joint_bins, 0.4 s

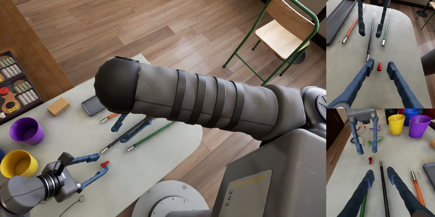R joints 99 -23 144 123 77 124 141, 427 -143 55, 31 77 -56, 93 -38 0, 36. L joints 55 32 -72 94 -98 79 -91, 434 -19 51, -32 -67 -67, -90 44 0, 36. Camera 269 58 763, 9 -46 -89, -89 -43 13

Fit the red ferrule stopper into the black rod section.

126 129 130 125 131 125 130 66 127 127 127 127 127 126 128 66
